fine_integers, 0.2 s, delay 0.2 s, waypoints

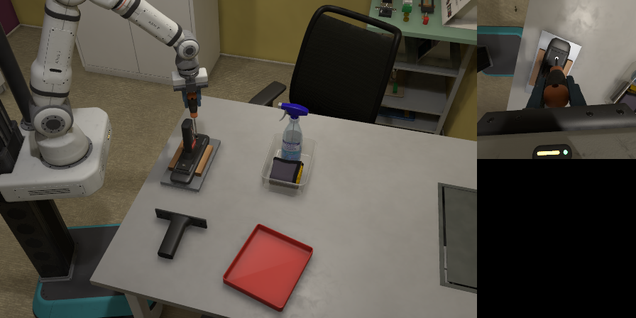R 470 132 226, 1 0 -100, 99 11 1, 32. Base. Camera 551 -1079 1199, 4 69 -72, 100 -7 -1
46950,13230,22574,20952,23348,65,3156,0,0,0

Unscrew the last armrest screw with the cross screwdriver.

48550,12163,24884,25377,18474,179,2188,35,0,0
